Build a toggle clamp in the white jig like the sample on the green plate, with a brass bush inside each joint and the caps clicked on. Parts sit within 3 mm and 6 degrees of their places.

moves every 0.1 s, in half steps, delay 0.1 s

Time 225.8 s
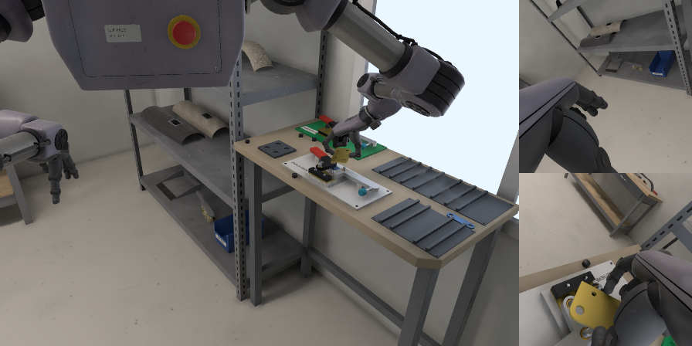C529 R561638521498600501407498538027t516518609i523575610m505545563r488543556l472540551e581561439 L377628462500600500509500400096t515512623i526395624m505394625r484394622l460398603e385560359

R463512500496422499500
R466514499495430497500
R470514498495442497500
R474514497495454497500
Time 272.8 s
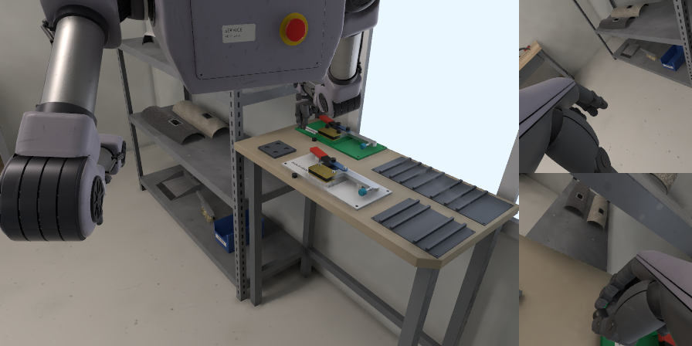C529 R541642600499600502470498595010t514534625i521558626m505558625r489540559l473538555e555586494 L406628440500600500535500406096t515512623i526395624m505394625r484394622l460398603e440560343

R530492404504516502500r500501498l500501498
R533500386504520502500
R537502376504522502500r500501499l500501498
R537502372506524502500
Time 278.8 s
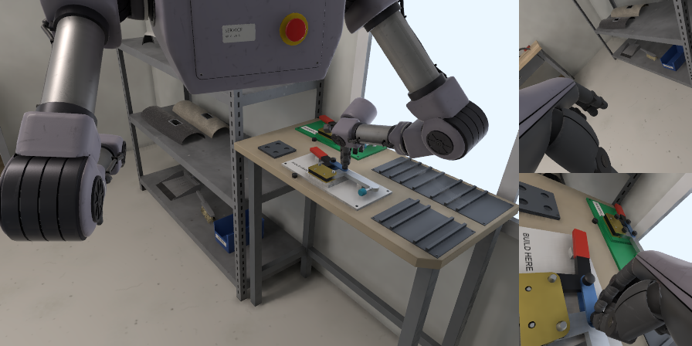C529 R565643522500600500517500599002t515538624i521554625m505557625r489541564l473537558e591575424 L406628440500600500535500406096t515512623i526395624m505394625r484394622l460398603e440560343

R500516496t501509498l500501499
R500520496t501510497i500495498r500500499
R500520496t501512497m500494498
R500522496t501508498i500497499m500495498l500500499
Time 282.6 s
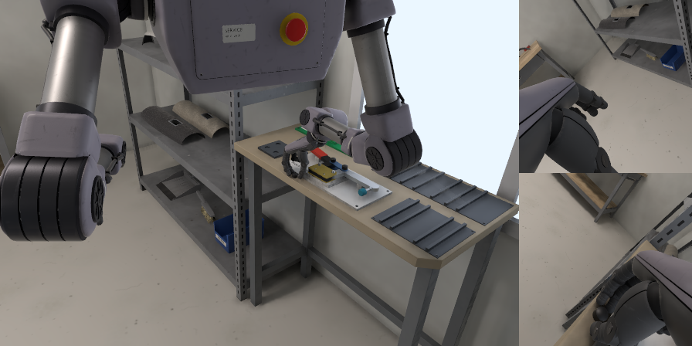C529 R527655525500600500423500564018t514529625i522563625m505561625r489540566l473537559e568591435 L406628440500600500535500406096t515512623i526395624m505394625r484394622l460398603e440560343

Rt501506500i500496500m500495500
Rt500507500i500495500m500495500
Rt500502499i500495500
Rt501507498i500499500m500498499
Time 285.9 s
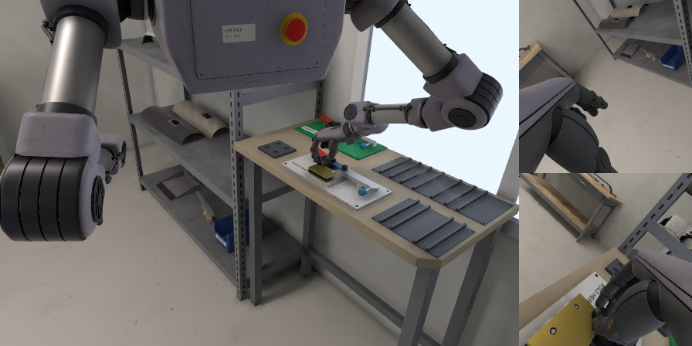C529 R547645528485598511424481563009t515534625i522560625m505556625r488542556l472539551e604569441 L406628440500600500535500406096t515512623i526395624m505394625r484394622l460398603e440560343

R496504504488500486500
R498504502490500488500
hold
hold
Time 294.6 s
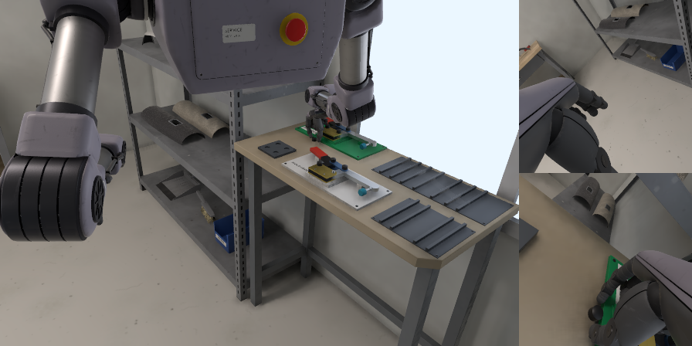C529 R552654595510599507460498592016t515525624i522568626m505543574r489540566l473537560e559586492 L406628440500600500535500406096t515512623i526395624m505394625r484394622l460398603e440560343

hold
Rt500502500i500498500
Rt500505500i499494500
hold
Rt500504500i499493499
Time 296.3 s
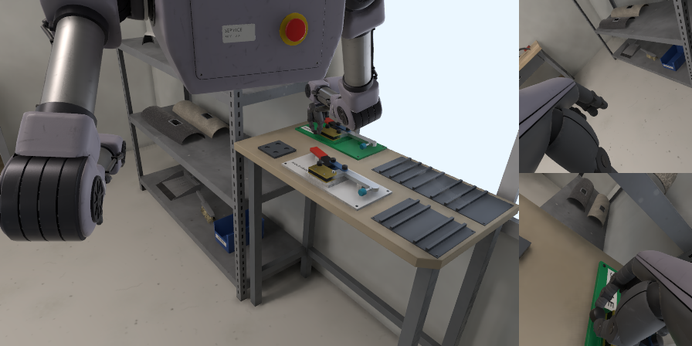C529 R553643592509599508464496593003t513533624i521559625m505544567r489540559l473537555e565588484 L406628440500600500535500406096t515512623i526395624m505394625r484394622l460398603e440560343

R504482422502516502500
R506496402504518504500m500500497l500501498
R505500386504522504500m500501498r500501499l500501498
R507504376504526504500
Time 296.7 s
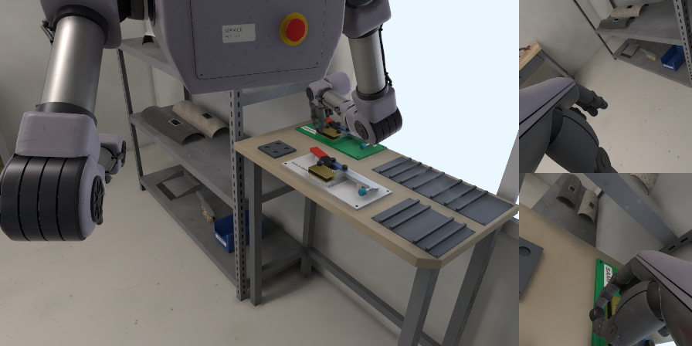C529 R553639578509599509474493596003t513533624i521559625m505544564r488541557l473538553e571590470 L406628440500600500535500406096t515512623i526395624m505394625r484394622l460398603e440560343

R505504376506526504500
R505502376506526504500
R505502374506526502500
R505504376506524502500
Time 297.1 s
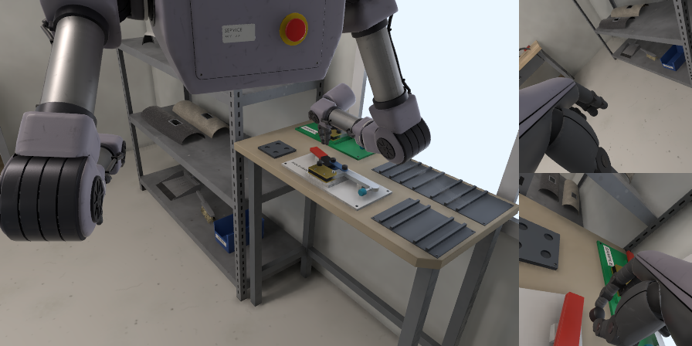C529 R555639548508599513496488599004t513533624i521559625m505545563r488542556l472539551e576588437 L406628440500600500535500406096t515512623i526395624m505394625r484394622l460398603e440560343

R503504382506522502500
R504502396504518502500t506518494i498481492r500501499l500501500
R504504410502514502500
R504506432502510500500
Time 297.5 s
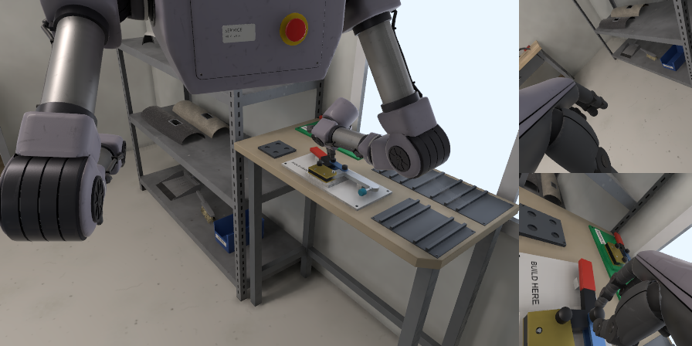C529 R556639527509598515510484598004t513533624i521559625m505545563r488542556l472539551e574583419 L406628440500600500535500406096t515512623i526395624m505394625r484394622l460398603e440560343

R504506446502508500500
R502508464
R500510478500502500500
R500508488
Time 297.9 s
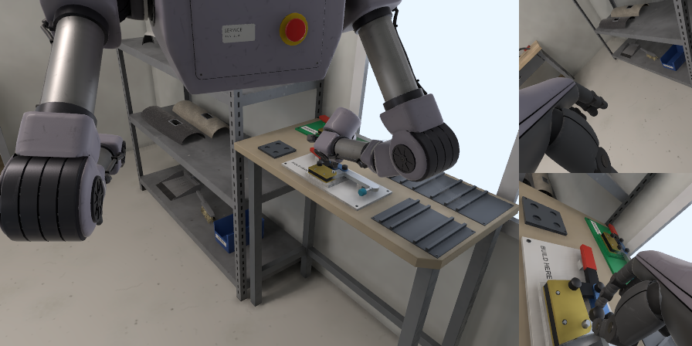C529 R557640515510598516515483597004t514533624i521559625m505545563r488543555l472540551e571578408 L406628440500600500535500406096t515512623i526395624m505394625r484394622l460398603e440560343

hold
hold
hold
R500502500
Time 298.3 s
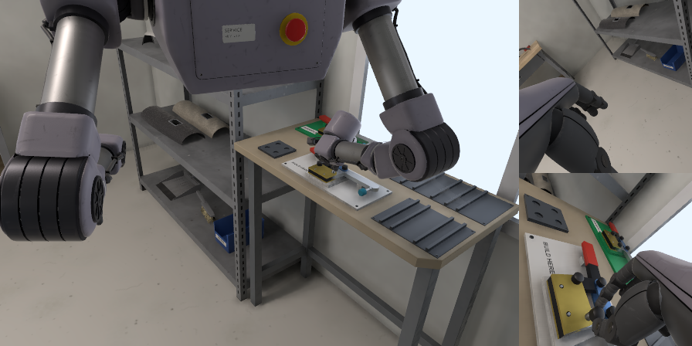C529 R556641514510598516516483597004t514533624i521559625m505545563r488543555l472540551e571578407 L406628440500600500535500406096t515512623i526395624m505394625r484394622l460398603e440560343

R500506502
R500508504502500500500
R500510504504500500500
R502512500504500500500
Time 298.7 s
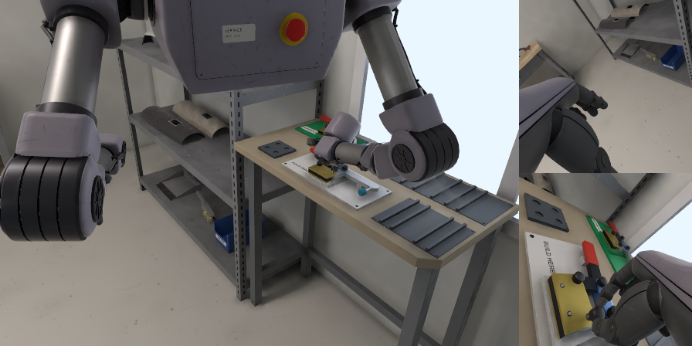C529 R556642515510598517516482597004t514533624i521559625m505545563r488543555l472540551e571578408 L406628440500600500535500406096t515512623i526395624m505394625r484394622l460398603e440560343

R502512500504500500500
R500506502
R500502506
R500504508496500502500
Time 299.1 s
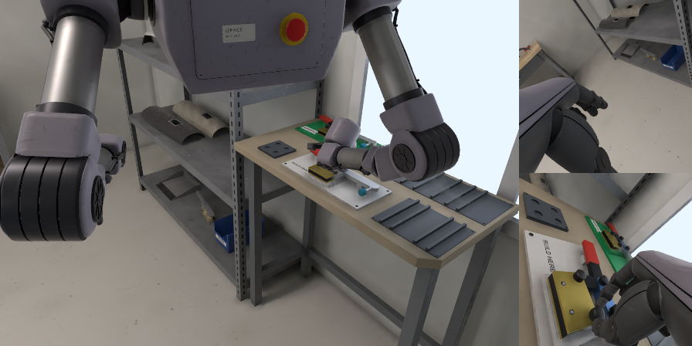C529 R557644515510598519516480597004t514533624i521559625m505545563r488543555l472540551e571578408 L406628440500600500535500406096t515512623i526395624m505394625r484394622l460398603e440560343

R502504508490500502500
R502502506484502502500
R500502504480502502500
R500502504480500502500
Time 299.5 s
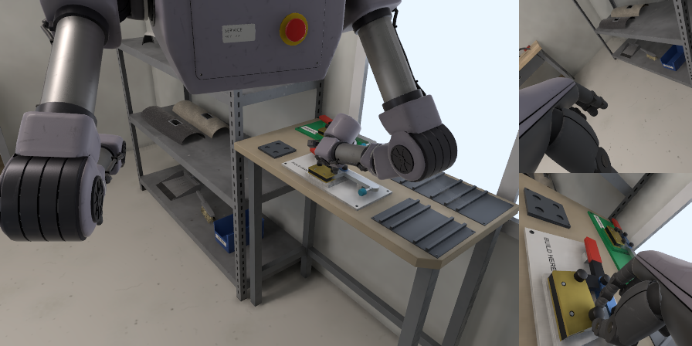C529 R557645516509599511517488598004t514533624i521558625m505545563r488543555l472540551e571580412 L406628440500600500535500406096t515512623i526395624m505394625r484394622l460398603e440560343

R500502502484498502500
hold
hold
Rt505517494i498482492
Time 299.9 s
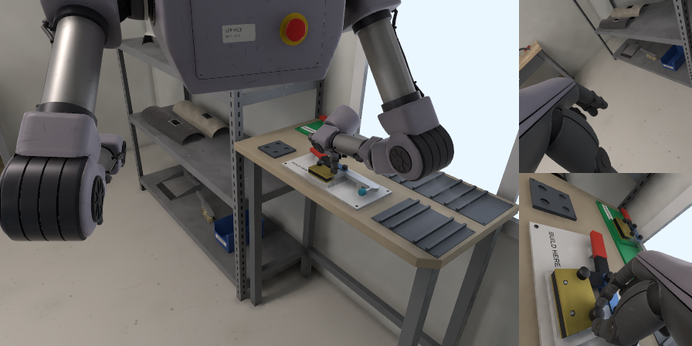C529 R557645516507600502516497599004t514533624i521559625m505545563r488543555l472540551e572581414 L406628440500600500535500406096t515512623i526395624m505394625r484394622l460398603e440560343

Rt502508498i499492497
Rt500499500i500501500
hold
hold
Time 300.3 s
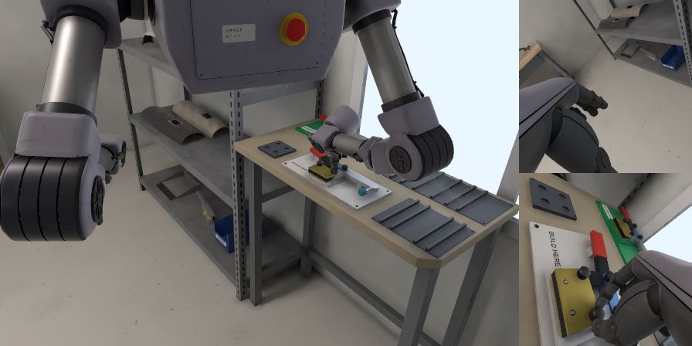C529 R557645516507600502516497599006t514531624i522560626m505545563r488543555l472540551e572581414 L406628440500600500535500406096t515512623i526395624m505394625r484394622l460398603e440560343

Rt500499500i500501500
Rt500498500
Rt500494500i500506500m500500502r500499502l500499501
Rt501495500m500499506r500499505l500499504
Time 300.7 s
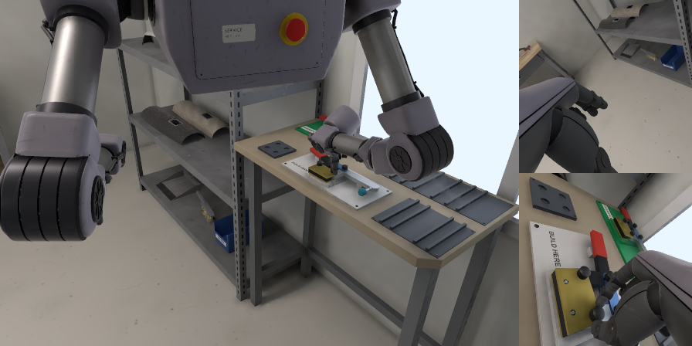C529 R557645516507600502516497599008t514530624i522561626m505545563r488543555l472540551e572581414 L406628440500600500535500406096t515512623i526395624m505394625r484394622l460398603e440560343

Rt501497500m500498507r500497506l500499504
Rm500499507r500498506l500499505
R500488500m500500505r500499505l500499504
R500474500r500500504l500499503
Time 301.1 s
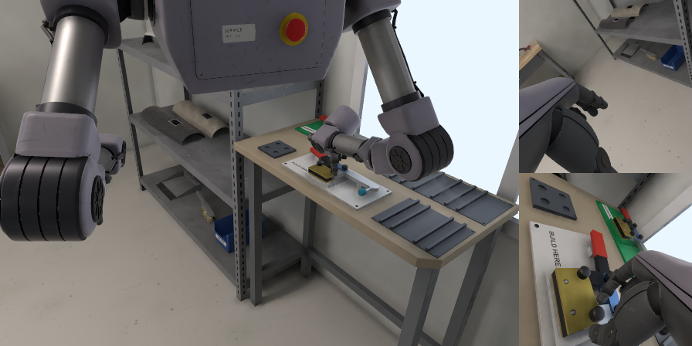C529 R557645516507600502516497599014t515525624i522567626m505543571r489540562l473539556e572581414 L406628440500600500535500406096t515512623i526395624m505394625r484394622l460398603e440560343

R500464500l500499502
R500462500m500500501
R500472502
hold
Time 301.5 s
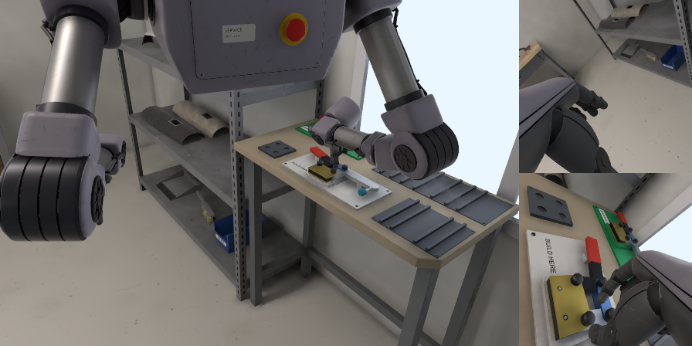C529 R557638516507600502516497599015t515525624i522567626m505543574r489540566l473537559e575580414 L406628440500600500535500406096t515512623i526395624m505394625r484394622l460398603e440560343

R500498500
hold
hold
Rt500498501i500504501m500500502
Rt500489502i501514502m500502515
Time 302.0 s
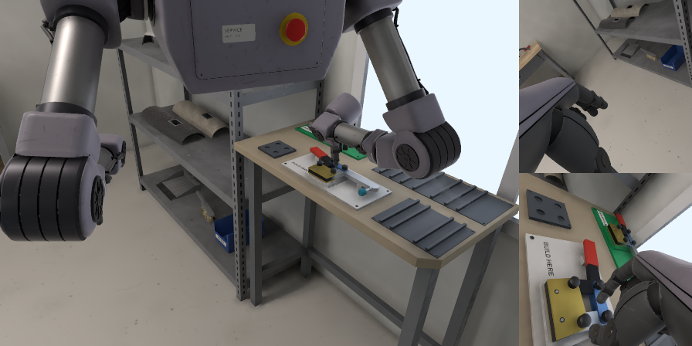C529 R557637516507600502516497599015t515525624i522567626m505543574r489540566l473537559e575580414 L406628440500600500535500406096t515512623i526395624m505394625r484394622l460398603e440560343

Rt500476501i503527501m500518537
Rt500470499i503528499m500549546
Rt500474497i502523497m500557532
Rm500539511
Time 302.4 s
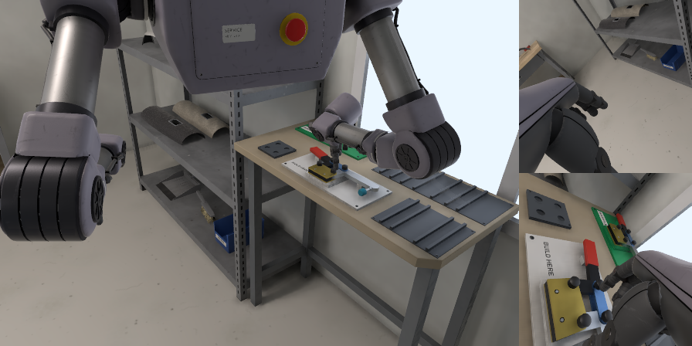C529 R557637516507600502516497599061t515502626i525594627m505563614r489540566l473537559e575580414 L406628440500600500535500406096t515512623i526395624m505394625r484394622l460398603e440560343

Rm500520500
hold
Rt501500500i500499500m500499500
R498498500498500506500t500504501i500496500m500493500
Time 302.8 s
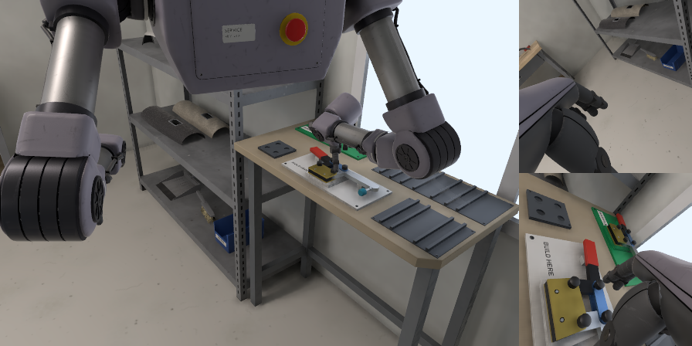C529 R557637516507600502516497599096t515488623i526603625m505606625r489540566l473537559e575580414 L406628440500600500535500406096t515512623i526395624m505394625r484394622l460398603e440560343

R494496500496500514500t500507501i499494500m500490500
R494496500496500512500t500509501i499494499m500490500
R498498500498500506500t500510500i500495498m500490500
Rt500510500i499494499m500489500
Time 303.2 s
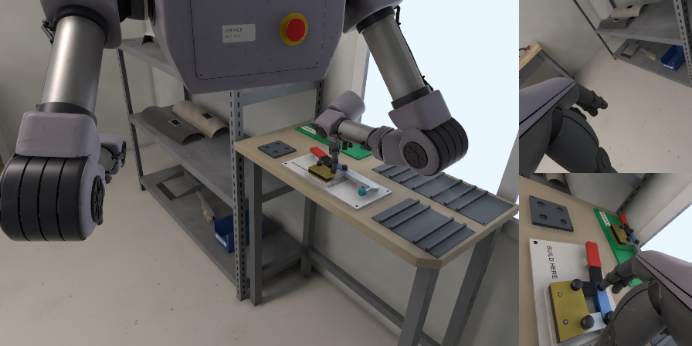C529 R556636516501600500516500599085t515495624i525594626m505595625r489540566l473537559e579579415 L406628440500600500535500406096t515512623i526395624m505394625r484394622l460398603e440560343

Rt500510500i499492500m500489500
R500500500t500511500i499490500m500489500
Rt500511500i499490500m500490500
R500514500t500511500i499490500m500490500
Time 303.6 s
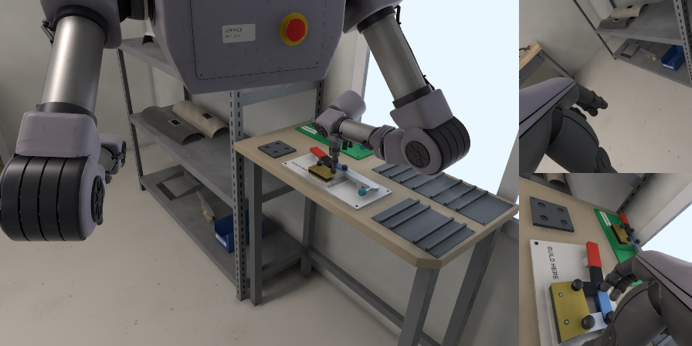C529 R555636516500600500516500599056t515510624i524583625m505579625r489540566l473537559e579578415 L406628440500600500535500406096t515512623i526395624m505394625r484394622l460398603e440560343

R500530500t500510500i499490500m500489500
R500534500t500510500i499489500m500495500
R498528500t500510500i500495500m500495500
R500516500t500503500i500495500m500497500
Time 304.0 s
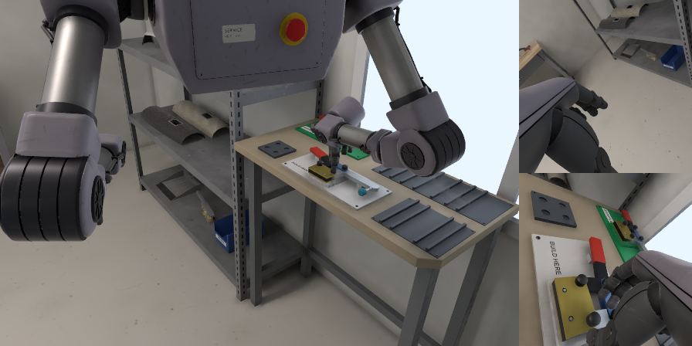C529 R556642516500600500516500599032t515523624i523570625m505569625r489540566l473537559e576580415 L406628440500600500535500406096t515512623i526395624m505394625r484394622l460398603e440560343

Rt500503500i500496500m500497500
Rt500503499m500498499
Rt499500500i500499500m500499500
Rt500502500i500499500m500499500
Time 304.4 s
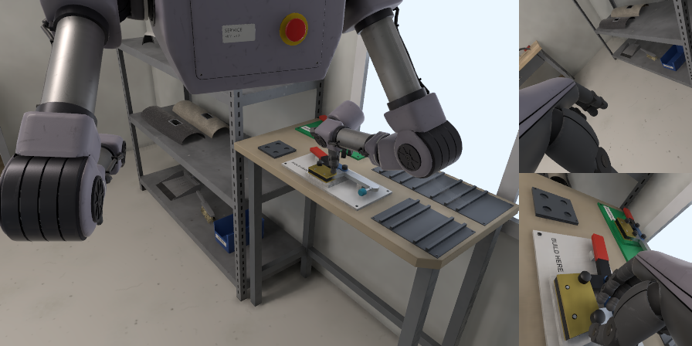C529 R555643516500600500516500599023t515528624i522566625m505565625r489540566l473537559e576580415 L406628440500600500535500406096t515512623i526395624m505394625r484394622l460398603e440560343

Rt500503500i500495500m500496500
Rt500504500m500495500
Rt500504500i499494500m500495500
Rt500504500i499494500m500495500
Rt500504500i499494500m500495500
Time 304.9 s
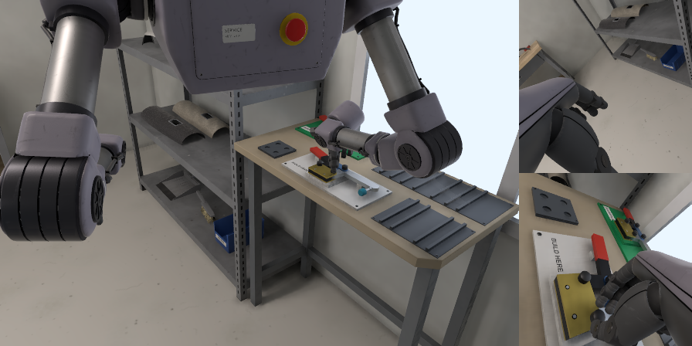C529 R555643516500600500516500599015t515531624i522560626m505560625r489540566l473537559e576580415 L406628440500600500535500406096t515512623i526395624m505394625r484394622l460398603e440560343

Rt500504500i499494500m500495500
Rt500504500i500498499m500495500
Rt500502500m500499500
R500502498t501507498i500495498m500496498
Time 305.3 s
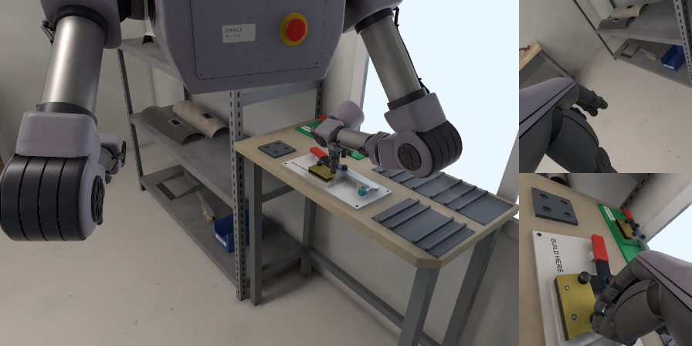C529 R555643516500600500516500599005t515535625i521554625m505555626r489540566l473537559e576580415 L406628440500600500535500406096t515512623i526395624m505394625r484394622l460398603e440560343

Rr500500498l500501499
R500504498i500495499l500501498
R500508498t500506498m500495498r500501498
R500512498t500507498i500495499r500501498l500500498
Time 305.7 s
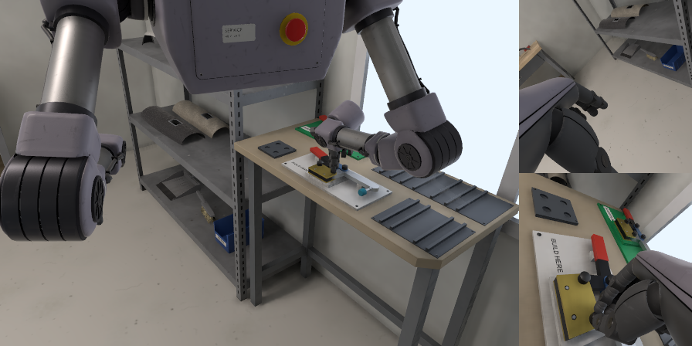C529 R555643516500600500516500599001t516538624i521552625m505555626r489540564l473538558e576580415 L406628440500600500535500406096t515512623i526395624m505394625r484394622l460398603e440560343

R500514498t500508497m500495497
R500518496t501509497i500495498m500495497
R500520496t501510497i500495498m500494497r500500499l500500499
R500520496t501511496i500494497
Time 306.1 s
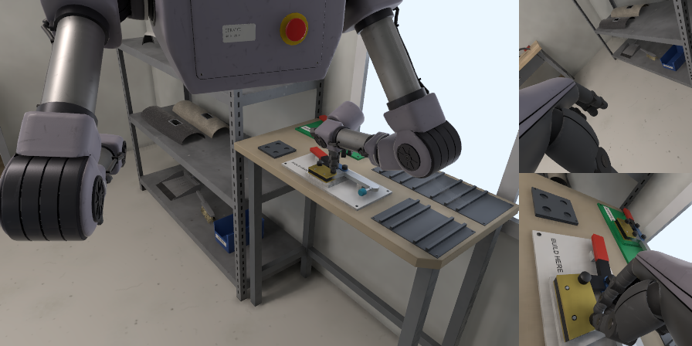C529 R555644516500600500516500599000t515538623i521551625m505555625r489541562l473538556e576580415 L406628440500600500535500406096t515512623i526395624m505394625r484394622l460398603e440560343

R500522494
R500522494t501514495i499493497m500493496r500500499l500501499
hold
Rt502516495i499492497m500492496r500500499
Rt502517494i499491497m500491496r500500499l500500499
R500520494
R500498494t501511496i500497498m500496497l500499500
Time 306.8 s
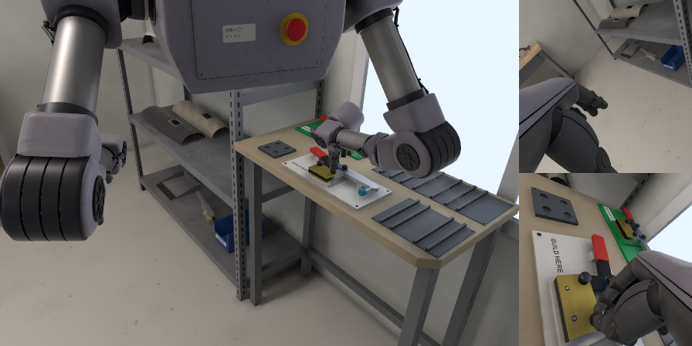C529 R555644517500600500516500599000t515537623i521551625m505554625r488541560l473539555e576580415 L406628440500600500535500406096t515512623i526395624m505394625r484394622l460398603e440560343

R500466494t500496500i501514502m500509500r500500503l500499503
R502428490t500481501i502521501m500516500r500499505l500499505
R504404482t500476502i502522500m500520501r500499505
R508412464i501514499m500514500
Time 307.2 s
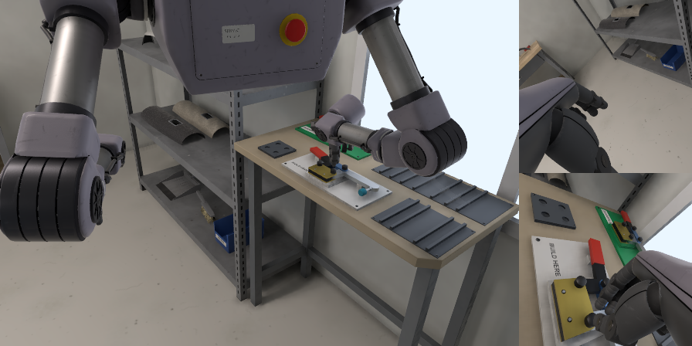C529 R555636515500600500516500599015t515533623i522563626m505563625r489540563l473538557e579578415 L406628440500600500535500406096t515512623i526395624m505394625r484394622l460398603e440560343

R510432448m500507500l500500501
R510458440
R510480444
R506492464
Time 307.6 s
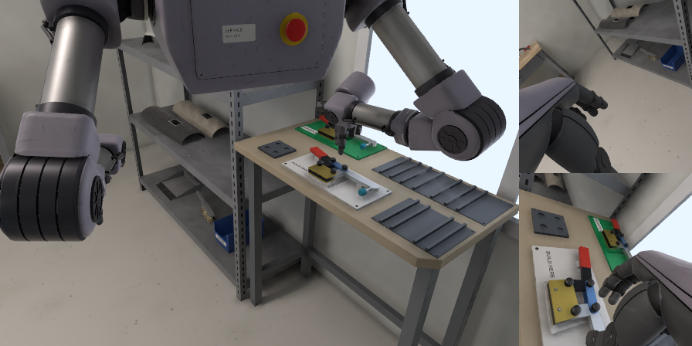C529 R558622505500600500516500599044t515517624i523577625m505576625r489540566l473538559e589566408 L406628440500600500535500406096t515512623i526395624m505394625r484394622l460398603e440560343

R504498486
hold
R500502500
hold
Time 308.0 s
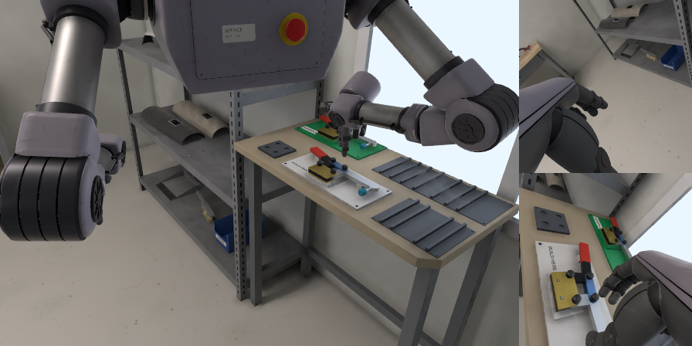C529 R558620501500600500516500599045t515517624i523577625m505576625r489540566l473538560e591561404 L406628440500600500535500406096t515512623i526395624m505394625r484394622l460398603e440560343

hold
hold
hold
hold
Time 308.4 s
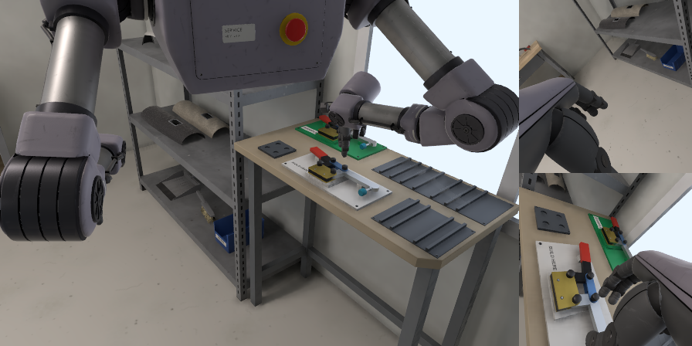C529 R558621501500600500516500599045t515517624i523577625m505576625r489540566l473538560e591561404 L406628440500600500535500406096t515512623i526395624m505394625r484394622l460398603e440560343

hold
hold
hold
hold
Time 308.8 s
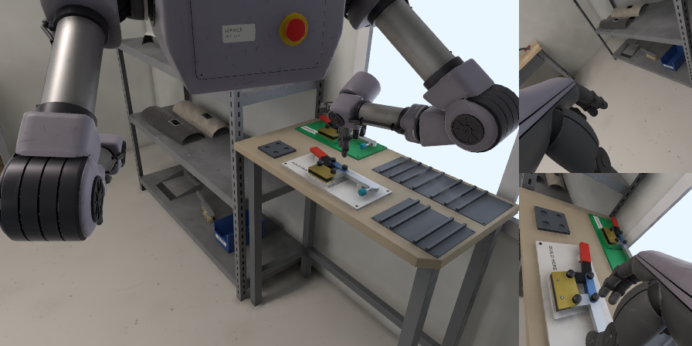C529 R558621501500600500516500599045t515517624i523577625m505576625r489540566l473538560e591561404 L406628440500600500535500406096t515512623i526395624m505394625r484394622l460398603e440560343

done
